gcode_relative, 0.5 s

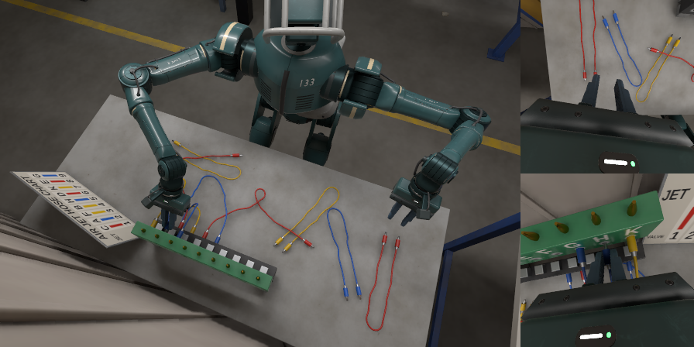R 615 -202 959, 58 -1 -81, -1 -100 1, 13. L 373 428 1039, 34 -5 -94, -18 -98 -1, 28. Base. Camera 742 191 1935, -36 -18 -91, -37 93 -3

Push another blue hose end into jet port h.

T1 G91 G1 X12.5 Y0.3 Z0.3 A0.0 B-0.5 C0.0 S0.0
